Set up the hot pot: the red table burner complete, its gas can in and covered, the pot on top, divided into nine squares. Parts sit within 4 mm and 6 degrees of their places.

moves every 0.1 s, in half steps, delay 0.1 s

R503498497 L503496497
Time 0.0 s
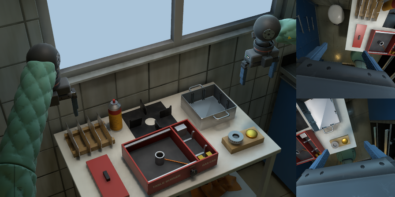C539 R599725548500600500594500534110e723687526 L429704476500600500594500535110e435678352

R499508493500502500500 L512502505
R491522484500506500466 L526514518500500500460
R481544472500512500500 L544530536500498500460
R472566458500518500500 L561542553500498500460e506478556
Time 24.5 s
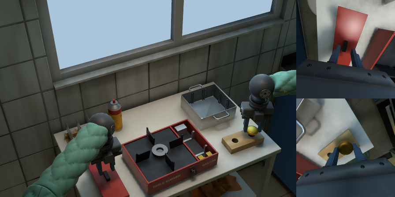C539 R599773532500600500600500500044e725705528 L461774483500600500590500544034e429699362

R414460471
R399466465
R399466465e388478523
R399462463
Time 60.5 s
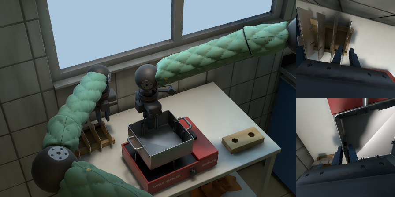C539 R499752519500600500547500412020e616648500 L455768541500600501590500543023e443691415

R518410503500496500500 L503540497
R542408506500490500500e537478503 L503538497
R570422511500482500540e556476513 L504530499500500500478
R595446519498476501540e577482526 L504516499
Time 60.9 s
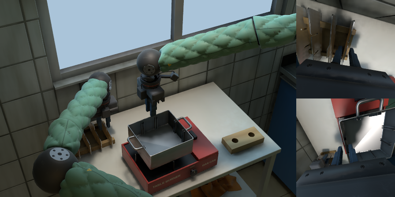C539 R503736520500600500550500413020e623641499 L455777541499600500590501544023e443694417

R606474519498472501540e585496535
R615490523500470500540e591506538 L502496499
R613496521500470500522e589510537
R612498520499470498500e588512532
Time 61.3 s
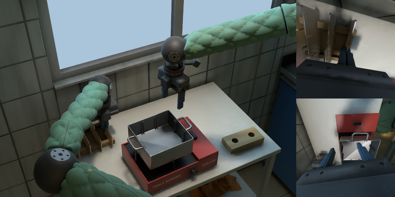C539 R523729524499600500565501424076e644636503 L455779541499600500590501544002e443695417

R612496520500470497500e590514531
R613496521502470499500e593518528
R615496523500470500500e596522526
R617498523499468498500e598524522
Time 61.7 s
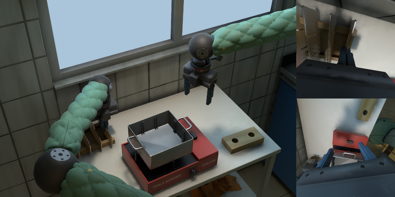C539 R546729529500600501580501440080e666635508 L455779541500600500590500544002e443695417

R615498520499470498500e595526519
R609498520500470500500e592528515
R602498518500472500500e586530511
R582496516500478500500e566526509
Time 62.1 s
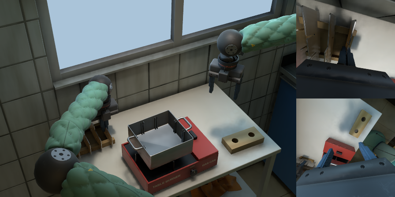C539 R569729534499600500591501459080e690639510 L455779541500600500590500544002e443695417

R559496510499486498500
R531496505500492497500
hold
R502498499500500500500
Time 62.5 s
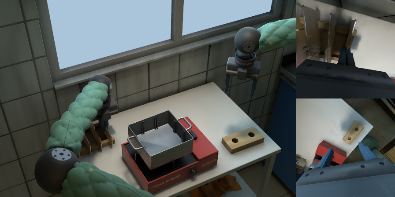C539 R582729536500600500596500471080e702641510 L455779541500600500590500544002e443695417

hold
L504492499
L504476499
L504456499
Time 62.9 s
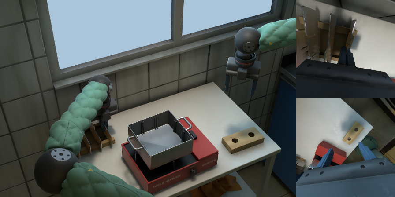C539 R582729536500600500596500471080e702641510 L455779541500600500590500544002e443695417

L502440499
R503496497 L502430499
L503416497e511476509
L503400497e513466510
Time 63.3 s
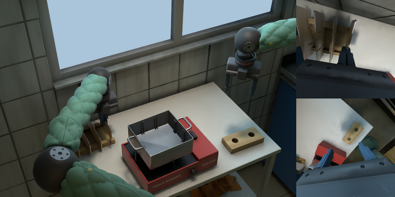C539 R582729536500600500596500471080e702641510 L455769541500600500590500544002e443692415

L504384499e515460508
L507384496500496500500e515462508
L520388486500486500500e514462504
L533398474500476500500e510464497
